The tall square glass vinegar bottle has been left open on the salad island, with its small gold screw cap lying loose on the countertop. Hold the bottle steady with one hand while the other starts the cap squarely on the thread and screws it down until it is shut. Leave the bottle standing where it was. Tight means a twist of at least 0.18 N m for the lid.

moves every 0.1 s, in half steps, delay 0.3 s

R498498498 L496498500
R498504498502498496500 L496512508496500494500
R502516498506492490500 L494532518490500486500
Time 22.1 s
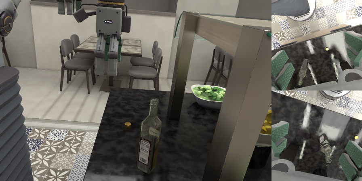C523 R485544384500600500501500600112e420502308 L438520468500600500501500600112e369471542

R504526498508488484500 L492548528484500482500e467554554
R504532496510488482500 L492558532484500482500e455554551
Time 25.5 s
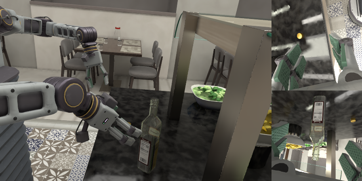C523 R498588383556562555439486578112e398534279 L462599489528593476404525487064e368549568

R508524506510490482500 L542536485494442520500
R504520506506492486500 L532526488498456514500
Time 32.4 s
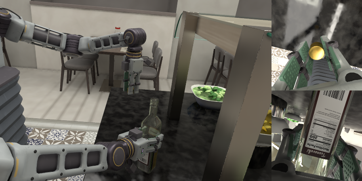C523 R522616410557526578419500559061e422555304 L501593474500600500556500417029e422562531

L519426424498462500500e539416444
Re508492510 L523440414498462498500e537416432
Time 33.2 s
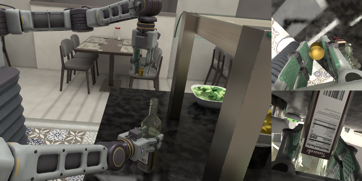C523 R522616410557526578419500559061e422554304 L510563443500600500593500463029e437529509

L521514414500472498500e499482384
L519512430500482498500
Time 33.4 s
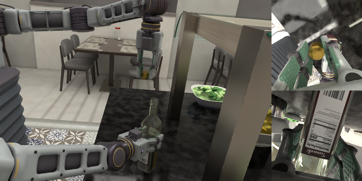C523 R522616410557526578419500559061e422554304 L514562431500600501597500477029e440527497

L511512452
L504508472
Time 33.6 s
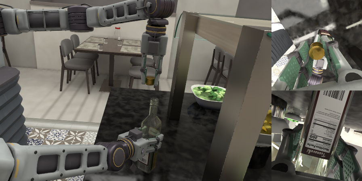C523 R522616410557526578419500559061e422554304 L517564420499600500600501491029e441524484

L500504490498500498500
hold
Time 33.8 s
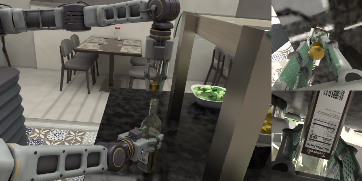C523 R522616410557525578419500559061e422554304 L520565411500600501600500499029e440523472

hold
hold
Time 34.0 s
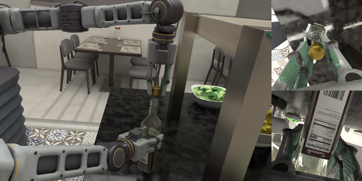C523 R522616410557525578419500559061e422554304 L521566407500600501600500499029e439523466

hold
hold
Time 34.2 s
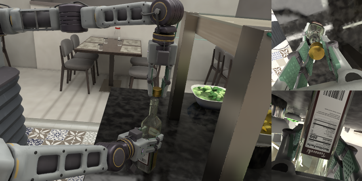C523 R522616410557526578419500559061e422554304 L521566407500600500600500500029e439523466

L492498506
L490498506
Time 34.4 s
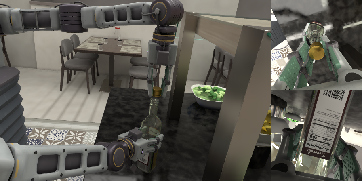C523 R522616410557526578419500559061e422554304 L521566407500600500600500499029e439523466

hold
hold
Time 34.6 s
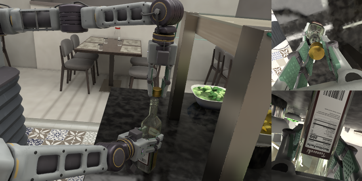C523 R522616410557525578419500559061e422554304 L521566407500600500600500499029e439523466

hold
hold
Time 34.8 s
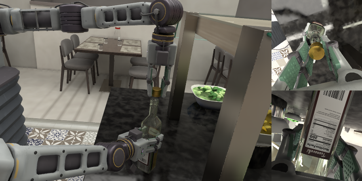C523 R522616410557526578419500559061e422554304 L521567407500600500600500499029e440524467

L494498508
L496500512
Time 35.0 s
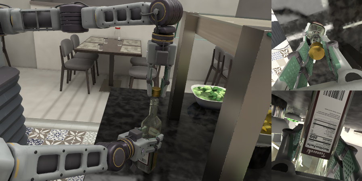C523 R522616410557526578419500559061e422554304 L521567407500600500600500499029e440524467

L496502514
L496502512
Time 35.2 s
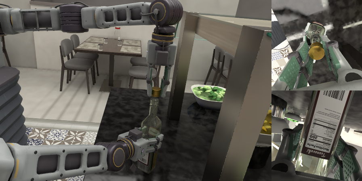C523 R522616410557526578419500559061e422554304 L521567407500600500600500499029e440524467

L496502512
L496502512
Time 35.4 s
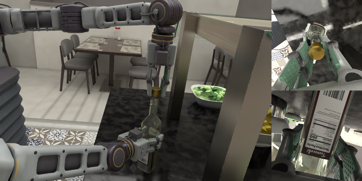C523 R522616410557526578419500559061e422554304 L521567408500600500600500499029e440524468

L496502512
L496502512
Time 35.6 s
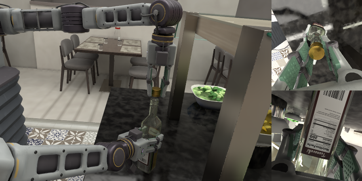C523 R522616410557526578419500559061e422554304 L521567409500600500600500499029e440524469

L496504508
L494506502
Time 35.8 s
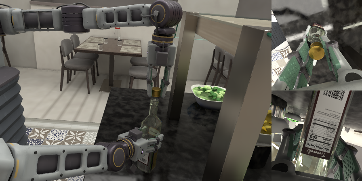C523 R522616410557526578419500559061e422554304 L521568410500600500600500499029e440525470

L494508500
L494508500
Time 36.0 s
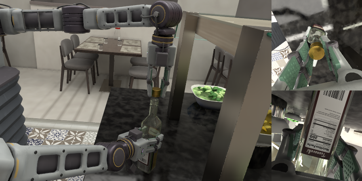C523 R522616410557526578419500559061e422554304 L521568411500600500600500499029e440525471

L494506500
L494506500
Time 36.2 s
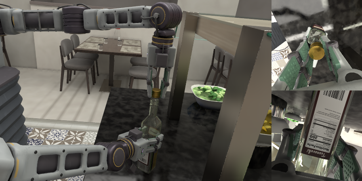C523 R522616410557526578419500559061e422554304 L521570411500600500600500499029e440525472

L494506500
L492508500
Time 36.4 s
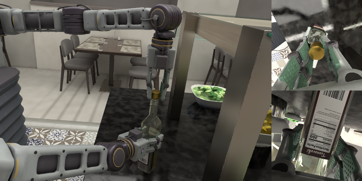C523 R522616410557526578419500559061e422554304 L521571411500600500600500499029e441526472

L492508500
L494510502
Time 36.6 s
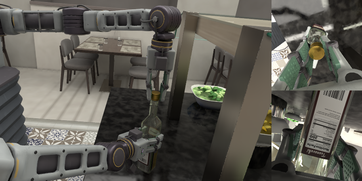C523 R522616410557526578419500559061e422554304 L521572410500600500600500499029e441526472

L496508504
L496508504
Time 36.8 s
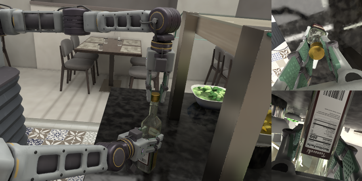C523 R522616410557526578419500559061e422554304 L521573410500600500600500499029e441527472

L496506504
L496506504
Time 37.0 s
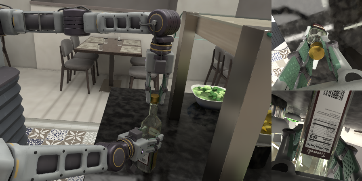C523 R522616410557526578419500559061e422554304 L521574410500600500600500499029e441528472

L496504504
hold
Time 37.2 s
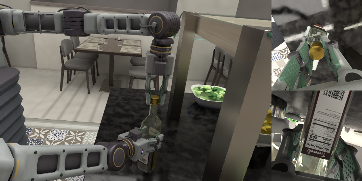C523 R522616410557526578419500559061e422554304 L521576410500600500600500499029e441528472

hold
L496504504500526498500
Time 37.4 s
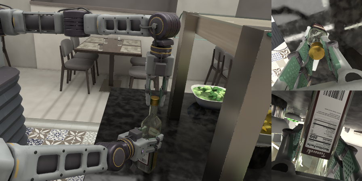C523 R522616410557526578419500559061e422554304 L521576410500600500600500499029e441528472

L496504504500554498500
L496502504500570498500
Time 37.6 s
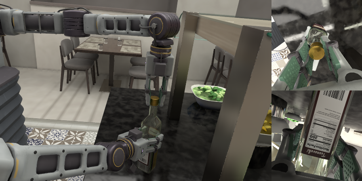C523 R522616410557526578419500559061e422554304 L521576410500600500600500499029e441529472

L498502504500578498500
L498502504500582498500
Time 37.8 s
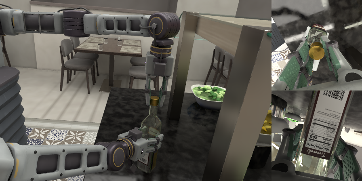C523 R522616410557526578419500559061e422554304 L521576410500600500600500497029e441529472

L496502504500582498500
L496502504500582498500
